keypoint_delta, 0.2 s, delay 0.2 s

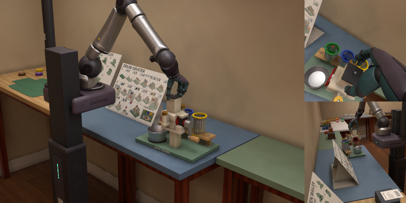R 102 604 1845, -13 98 13, 70 0 71, 63, tips 15 8 124, 24 85 125, 6 86 126, -10 40 62, -22 39 57. Base. Camera 1759, 0 32 95, 100 0 0

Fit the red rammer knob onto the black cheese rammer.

R503483499498499496503499503t500500500i500501500m500500500r500500503l501500503 B500500500
